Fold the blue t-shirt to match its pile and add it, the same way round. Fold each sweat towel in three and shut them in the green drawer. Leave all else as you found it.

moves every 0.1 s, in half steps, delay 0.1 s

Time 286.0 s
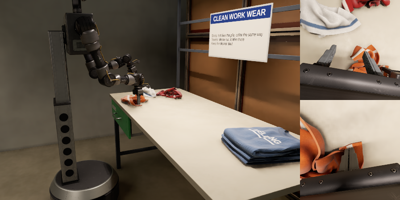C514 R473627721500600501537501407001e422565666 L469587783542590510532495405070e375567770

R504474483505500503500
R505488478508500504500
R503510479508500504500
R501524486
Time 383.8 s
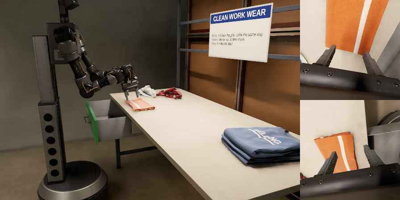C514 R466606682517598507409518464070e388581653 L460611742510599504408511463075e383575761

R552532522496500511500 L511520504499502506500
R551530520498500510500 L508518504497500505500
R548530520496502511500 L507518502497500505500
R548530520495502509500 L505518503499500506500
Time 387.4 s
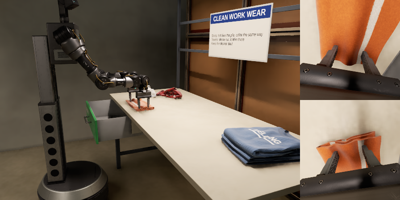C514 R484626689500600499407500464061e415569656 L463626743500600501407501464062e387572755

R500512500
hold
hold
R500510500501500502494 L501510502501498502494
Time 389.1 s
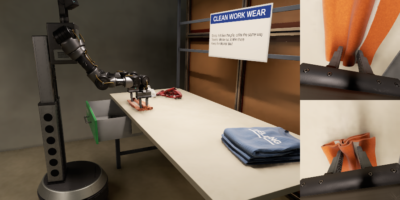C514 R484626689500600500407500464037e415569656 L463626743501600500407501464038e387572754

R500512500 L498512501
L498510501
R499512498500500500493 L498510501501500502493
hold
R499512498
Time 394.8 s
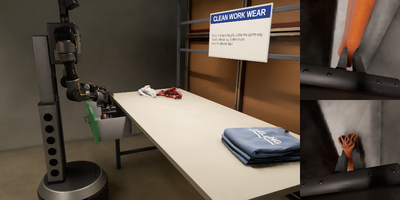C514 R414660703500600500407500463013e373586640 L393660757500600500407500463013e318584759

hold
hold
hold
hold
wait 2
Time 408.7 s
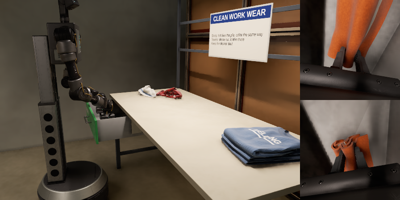C514 R411675702500600500407500464026e377585642 L390674755500600500407500464026e322584753

hold
L501498502
R502502499
L500500500
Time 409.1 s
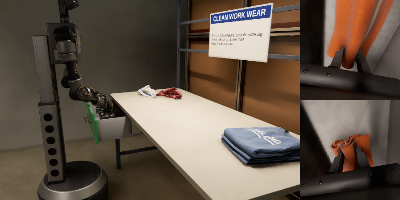C514 R411675702500600500407500464032e377585642 L390674755500600500407500464032e322584753

hold
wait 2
R500504500
hold
hold
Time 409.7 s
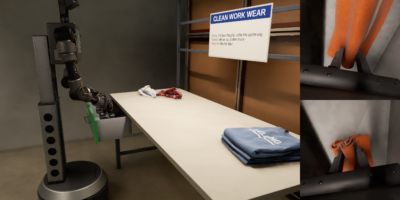C514 R411676702500600500407500464032e377585642 L390674755500600500407500464032e322584753

R502500499
hold
R499502498
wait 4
R502504499
hold
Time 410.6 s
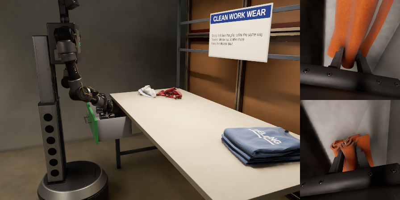C514 R411676702500600500407500464032e377585642 L390674755500600500407500464032e322584753

R500502500
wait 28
R502502499500500500506 L500500500500500500505
hold
hold
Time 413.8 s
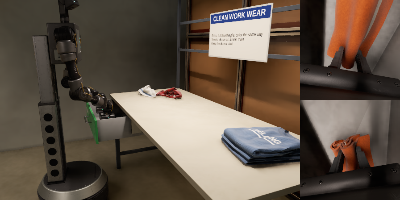C514 R411676702500600500407500464032e378585642 L390674755500600500407500464037e322584753

hold
R500502500500500500506 L500500500500500500507
L500502500
hold
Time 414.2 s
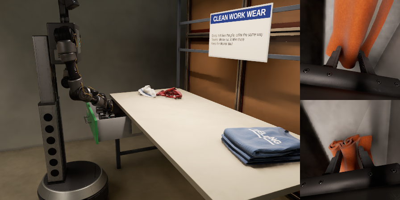C514 R411676702500600500407500463044e378585642 L390674755500600500407500464044e322584753

L501502502
L501502502
R500502500 L500504500
hold
L500504500
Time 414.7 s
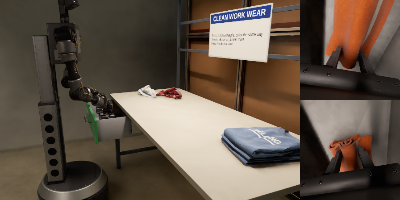C514 R411676702500600500407500464044e378585642 L390675755500600500407500464044e322584753

R502502499
hold
hold
R500502500 L500502500
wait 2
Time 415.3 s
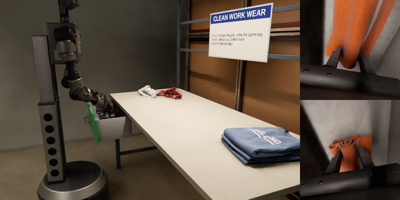C514 R411676702500600500407500463044e378585642 L390676755500600500407500464044e322585753

L500502500
hold
hold
R500504500
L500502500
R502502499
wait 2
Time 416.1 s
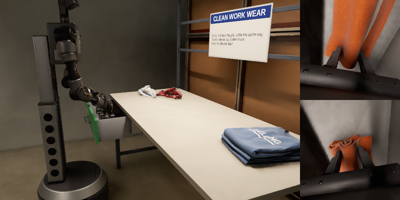C514 R411676702500600500407500463044e378585642 L390676755500600500407500464044e322585753

R500502500 L500502500
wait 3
L500504500
hold
hold
L503500500
hold
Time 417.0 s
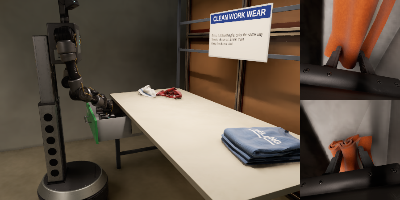C514 R411676702500600500407500463044e378585642 L390676755500600500407500464044e322585753

L500502500
hold
hold
L500502500500500500497
R500504500 L500504500500500500509
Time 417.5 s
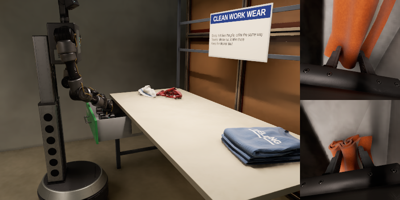C514 R411676702500600500407500463044e378585642 L390676755500600500407500464045e323585753

L500502500500500500490
R502502499 L500502500
R502502499498500501506 L500502500500500500508
hold
R500502500
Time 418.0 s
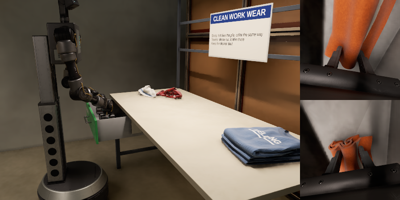C514 R411676702500600500407500463050e378585642 L390676755500600500407500464039e323585753

L498504501
hold
L500502500
R502502499500500500506 L500502500501500502506
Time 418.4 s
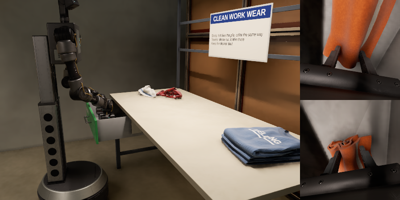C514 R411676702500600500407500463050e378585643 L390676755500600500407500464050e322585753

hold
hold
hold
R500504500500500500506 L500502500500500500507
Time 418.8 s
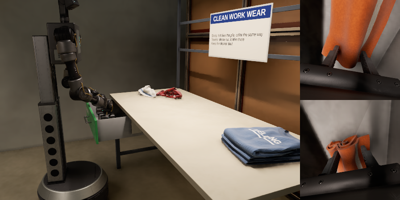C514 R411676702500600500407500463055e378585642 L390676755500600500407500464056e323585753

hold
R502502499
hold
L501504502
hold
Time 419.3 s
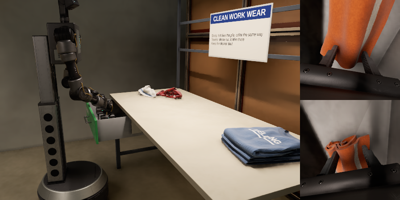C514 R411676702500600500407500463061e378585642 L390677755500600501407500464062e323585753

L500502500
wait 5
R500504500
hold
L500504500
R502502499
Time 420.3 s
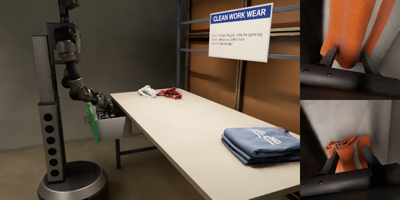C514 R411677702500600500407500463061e378585642 L390677755500600501407500464063e323585753

L500502500
hold
hold
hold
hold
hold
hold
hold
hold
hold
hold
hold
L500504500
hold
L500502500
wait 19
R500502500498500501506 L500502500498500501506
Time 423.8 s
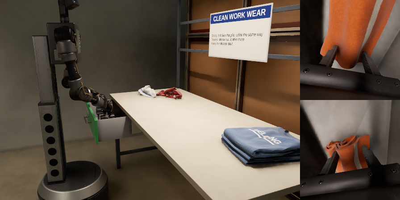C514 R411676702500600500407500463061e378585642 L390677755500600501407500464062e323585753

hold
hold
R503502500501500502500
R503502500501500502507 L498502501500500500506
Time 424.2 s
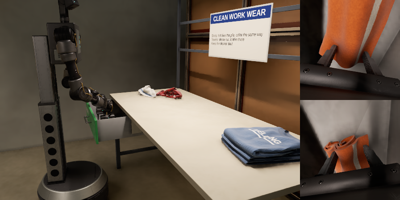C514 R411676702500600500407500463067e378585643 L390677755500600500407500464068e323585753

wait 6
R500504500
hold
R500502500
hold
L500504500
hold
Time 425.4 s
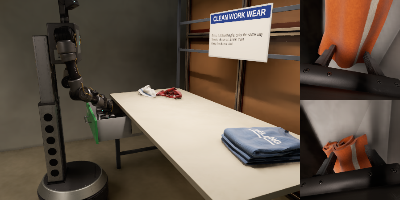C514 R411676702500600500407500463074e378585642 L390677755501600500407501464074e323585753

L500502500
hold
hold
R502502499500500500506 L498502501500500503506
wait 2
R500504500 L501504502
